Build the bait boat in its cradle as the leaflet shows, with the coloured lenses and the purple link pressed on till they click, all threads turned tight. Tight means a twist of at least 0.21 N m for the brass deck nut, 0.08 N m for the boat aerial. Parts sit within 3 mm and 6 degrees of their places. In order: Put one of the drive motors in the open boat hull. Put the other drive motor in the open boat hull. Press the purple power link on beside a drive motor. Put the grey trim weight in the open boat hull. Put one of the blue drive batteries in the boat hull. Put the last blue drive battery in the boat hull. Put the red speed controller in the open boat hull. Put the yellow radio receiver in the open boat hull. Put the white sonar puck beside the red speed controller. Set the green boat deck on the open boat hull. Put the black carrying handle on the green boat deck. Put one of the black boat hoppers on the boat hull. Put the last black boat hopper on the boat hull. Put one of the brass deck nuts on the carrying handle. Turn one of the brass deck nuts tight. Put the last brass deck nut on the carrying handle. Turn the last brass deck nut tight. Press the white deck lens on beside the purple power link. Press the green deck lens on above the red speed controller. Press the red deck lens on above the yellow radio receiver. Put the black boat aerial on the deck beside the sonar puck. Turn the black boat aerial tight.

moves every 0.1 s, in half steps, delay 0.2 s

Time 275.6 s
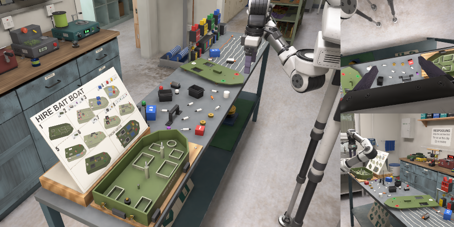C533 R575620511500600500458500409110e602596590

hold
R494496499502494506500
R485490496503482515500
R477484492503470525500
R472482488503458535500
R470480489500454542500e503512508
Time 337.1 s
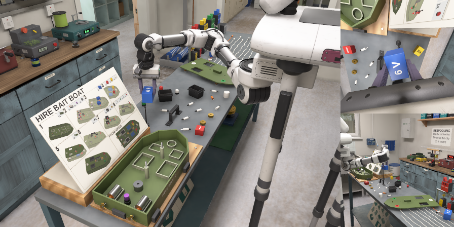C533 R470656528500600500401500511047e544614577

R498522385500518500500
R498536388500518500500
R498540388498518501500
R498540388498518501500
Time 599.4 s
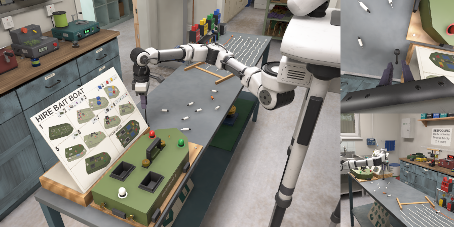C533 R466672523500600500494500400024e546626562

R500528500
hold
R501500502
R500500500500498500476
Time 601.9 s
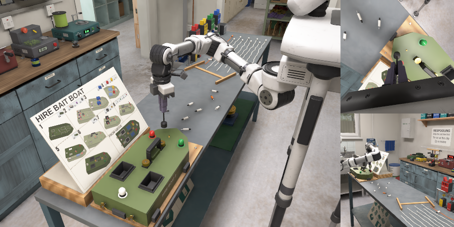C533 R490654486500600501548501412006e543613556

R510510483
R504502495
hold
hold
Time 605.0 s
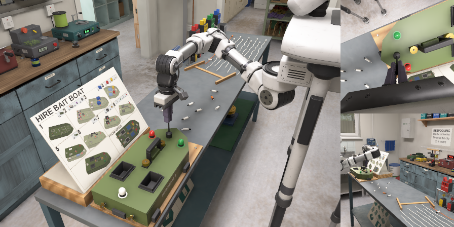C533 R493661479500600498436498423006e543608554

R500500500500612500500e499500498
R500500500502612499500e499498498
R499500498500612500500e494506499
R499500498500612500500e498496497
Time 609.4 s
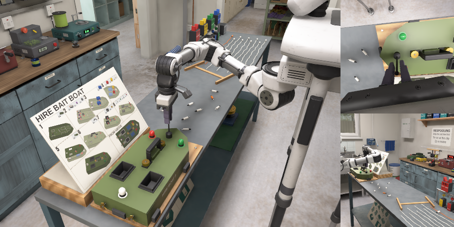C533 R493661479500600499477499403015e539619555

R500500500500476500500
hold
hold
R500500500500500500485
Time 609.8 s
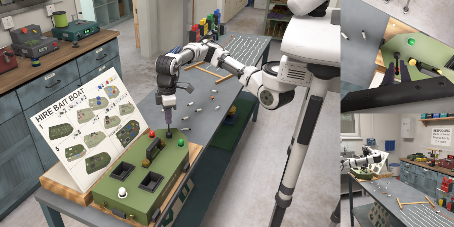C533 R493661479500600499517499402015e538620555

R500500500500506500500
R500500500500544500500
R500500500500588500500
R500500500500608500500e516454498
R500500500500612500500
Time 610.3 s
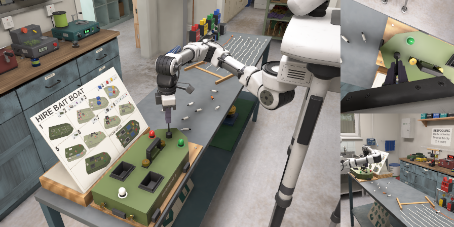C533 R493661479500600499504499400006e539619555

R500500500503612500500
R500500500502612499500
R499500498500614500500e505484496
R499500498500614500500e502496499
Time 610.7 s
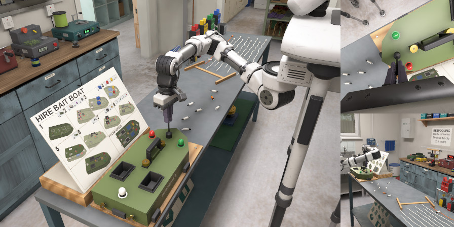C533 R493661479500600500430500429006e542610554

R499500498500612500500e497506500
R498500497501612502500e497502500
R498500497501612502500e498496497
R498500497500614500500e498496497
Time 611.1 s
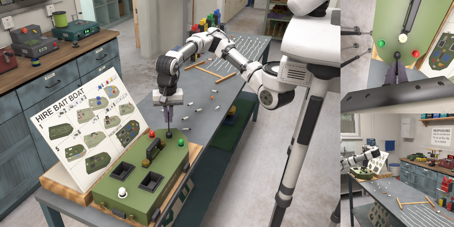C533 R494661479500600500400500505006e543607554

R496500498500614500500e498498497
R496500498500612500500e496504498
R496500498500612500500e496504498
R496500498500614500500e496504498
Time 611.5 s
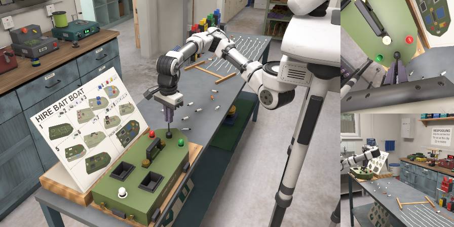C533 R494661479500600500437500578006e543607554

R494500499500614500500e499494496
R494500499500612500500e496502498
R496500501500612500500e499498498
R496500501500614500500e497504500
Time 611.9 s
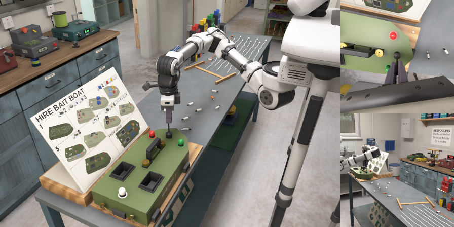C533 R494661479500600500516500599006e543607554

R496500501500614500500e500496497
R496500501500612500500e497504500
R497500502500612500500e499498498
R497500502500606500510
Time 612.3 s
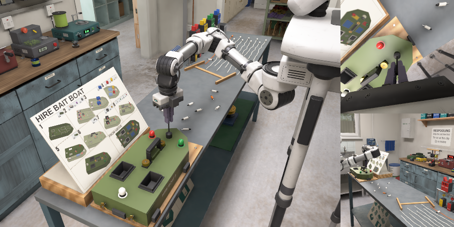C533 R494661478500600500584500554006e543606554

R497500502500568500509
R497500502502520499500
R498500504502460499500
R500500503500412500500e486542508
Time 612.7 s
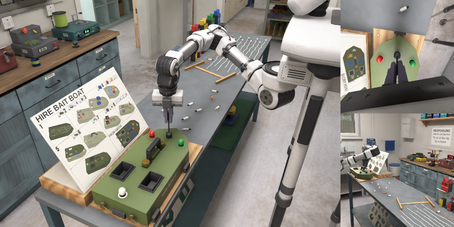C533 R494662478500600500599500487006e544603553

R500500500500390500500
R500500497500386500500
R499500498500388500500
R500500500500388500500
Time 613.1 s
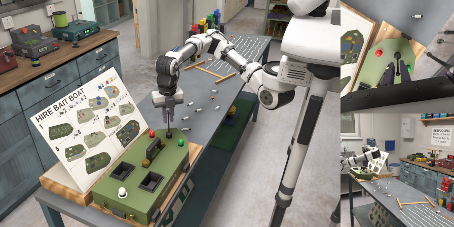C533 R493661479500600500593500537015e542610554

R500500500500386500500e487540502
R500500500500386500500e496514501
R500500500500388500500
R500500500500388500500e500502500
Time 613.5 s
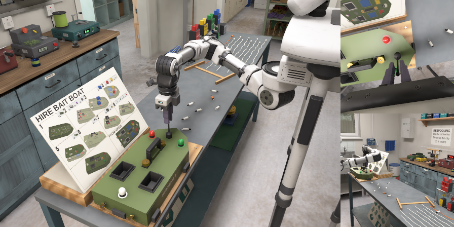C533 R493661479500600500544500590015e539618555

R500500500500388500500e503494500
R500500500500388500500
R500500500500386500500e501498502
R500500500499386498500e503494500
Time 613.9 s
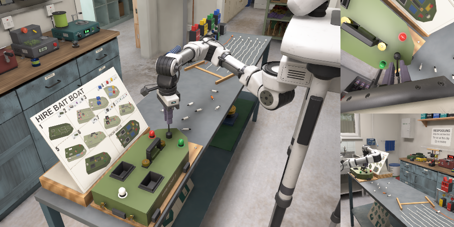C533 R493661479500600500453500588015e539618555

R500500500500388500500
R500500500500388500500e501500502
R500500500500388500500
R500500500500388500500e503494500
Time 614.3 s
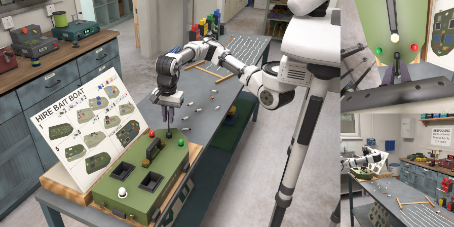C533 R493661479500600500403500523015e539619555

R500500500500386500500e503494500
R500500500500386500500
R500500500500386500500e500500500
R500500500499388498500e502494499
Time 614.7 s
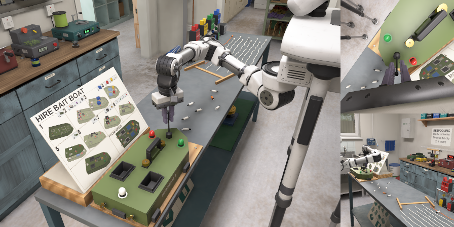C533 R493661479499600500418499443015e539618555

R500500500500388500500e500500500
R500500500500394500500e500498500
R500500500500434500500
R500500500500476500500
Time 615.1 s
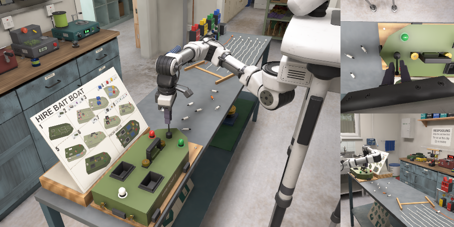C533 R493661479500600499488499401015e539619555

hold
hold
R500500500500500500485
R500500500500506500500
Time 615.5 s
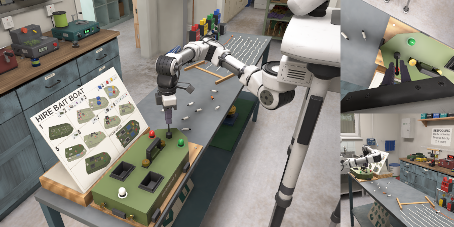C533 R493661479500600500518500402015e539618555

R500500500500544500500
R500500500500588500500e512466499
R500500500500608500500
R500500500500612500500
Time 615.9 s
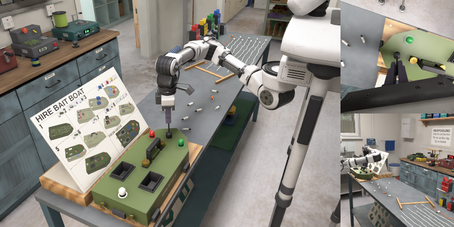C533 R493661479500600499495499400006e539617555

R500500500500614500500
R500500500502614499500e508474494
R500500500502612499500e502488496
R499500498500612500500e499500498
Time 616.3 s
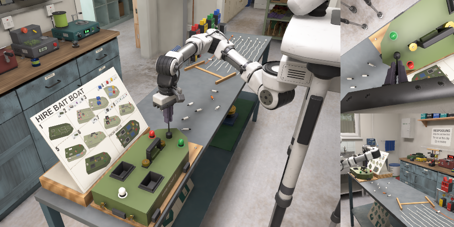C533 R493662479500600499422499437006e543609554

R499500498500612500500e499500498
R499500498500612500500e496504498
R498500497500614500500e496502498
R498500497500614500500e499492496
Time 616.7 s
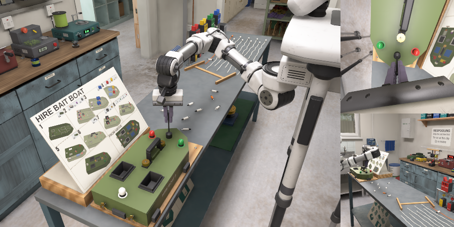C533 R494662479500600500401500515006e543607554

R496500498500612500500e498498497
R496500498500612500500e496502498
R496500498500614500500e494508499
R496500498500614500500
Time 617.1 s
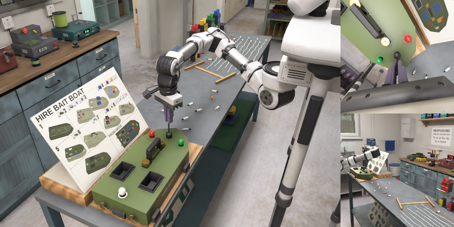C533 R494662479500600500445500584006e543607554

R494500499502612499500e496502498
R496500501502612499500e496502498
R496500501500614500500e496508501
R496500501500614500500e500496497
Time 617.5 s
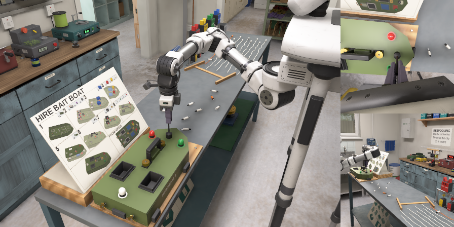C533 R494662479500600500526500597006e543607554

R496500501500612500500e499502498
R496500501500614500500e499498498
R497500502500614500500
R497500502500606500510
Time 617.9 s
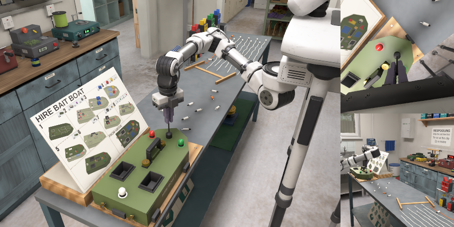C533 R494662479500600500589500545006e543607554

R497500502502568499509
R497500502502520499500
R498500501500458500500e492524506
R500498500500410500500
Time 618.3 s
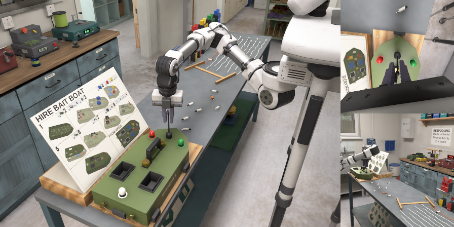C533 R493662479500600500599500485016e545601552

R502500499500388500500
R500500500500386500500
R500500500500386500500e485546506
R500500500500386500500
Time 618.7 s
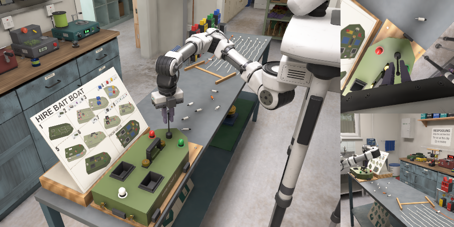C533 R493662479500600500588500548015e542608554

R500502500500384500500
R500500500500384500500
R500500500500386500500e497506500
R500500500500386500500
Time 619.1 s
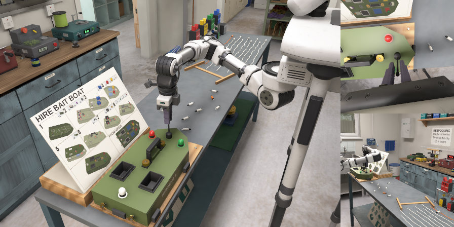C533 R493662479500600500521500598015e540616555

R500500500500386500500e500500500
R500500500500386500500e503494500
R500500500500386500500
R500500500500384500500e501500502
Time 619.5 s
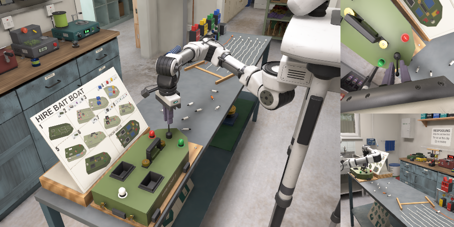C533 R493662479500600500441500580015e539618555

R500500500499384498500e501500502
R500500500499386498500e500502500
R500500500500386500500e500500500
R500500500500386500500e500500500
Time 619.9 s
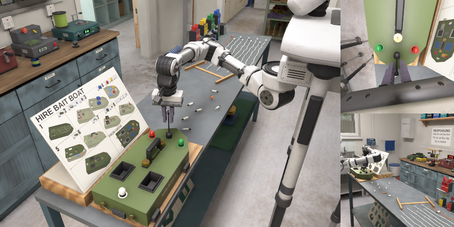C533 R493662479500600500400500508015e539618555

R500500500500384500500e503492500
R500500500500384500500
R500500500500386500500e500500500
R500502500499386498500e503494500
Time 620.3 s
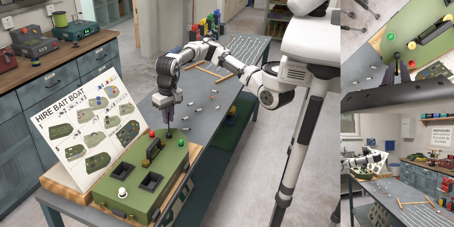C533 R493662479500600500429500430015e539618555

R500500500500386500500
R500500500500392500500e502492499
R500500500500432500500
R500498500500476500500
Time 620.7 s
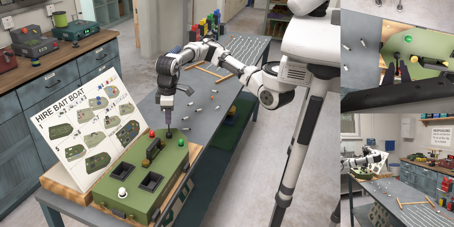C533 R493662479500600500505500400015e539619555

hold
hold
R500500500500498500485
R500500500500506500500
R500500500500548500500e507478500
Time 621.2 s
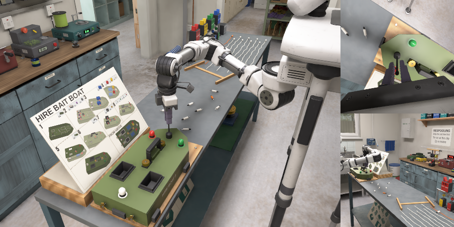C533 R493662479500600500525500403015e539617555

R500500500500594500500
R500500500500614500500
R500500500500618500500
R500500500500620500500e512468496
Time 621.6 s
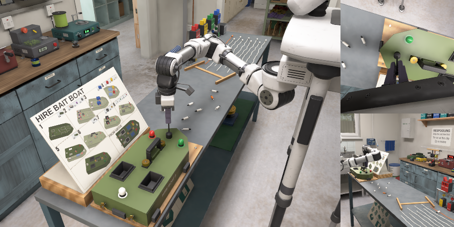C533 R493662479500600500491500400007e541613555

R500500500500620500500e508482497
R499500498500620500500e502496499
R499500498500620500500e499500498
R499500498500620500500e497504500
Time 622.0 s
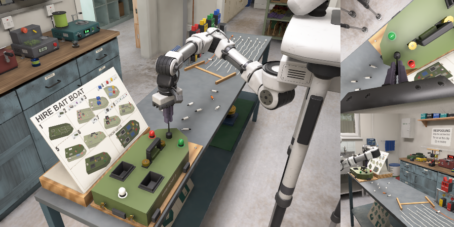C533 R493662479500600500417500444006e543607554

R499500498500620500500e496504498
R498500497500620500500e498498497
R498500497500620500500e498498497
R496500498502620499500e496500498
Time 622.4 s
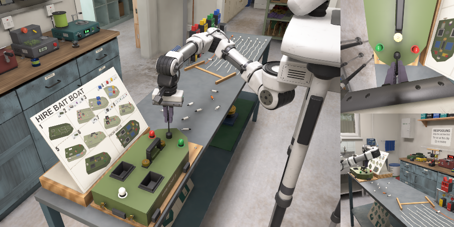C533 R494662479500600500404500529006e543607554

R496500498502620499500e496500498
R496500498500620500500e498500497
R494500499500620500500e499500498
R494500499500620500500e498498497
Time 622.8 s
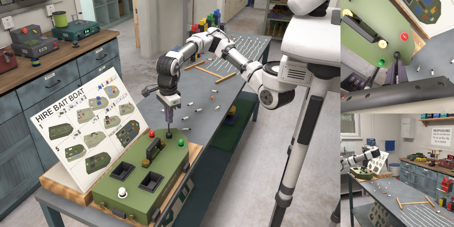C533 R494662479500600500463500593006e543607554

R496500501500612500500e496504498
R496500501500570500500
R497500500500526500500
hold
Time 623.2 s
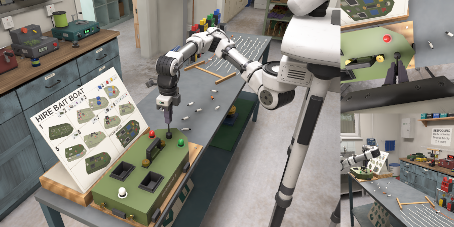C533 R494662479500600500547500588006e543607554

hold
R498500501500500500514
hold
hold
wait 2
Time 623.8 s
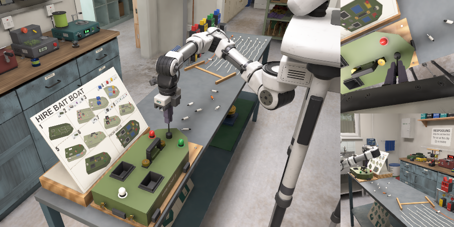C533 R494662479500600500557501582006e543607554

hold
R502502499501498502522
R503508498508496511500e499496498
R505518496515492524500e497504500
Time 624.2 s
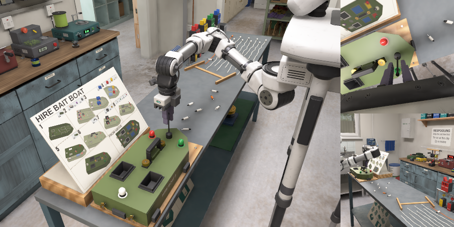C533 R493662479500600500557500582020e543607554

R504524495518492529500e493512500
R503530498518492529500e493506497
R502534499517492530500e495496494
R500536500517492530500e489508495
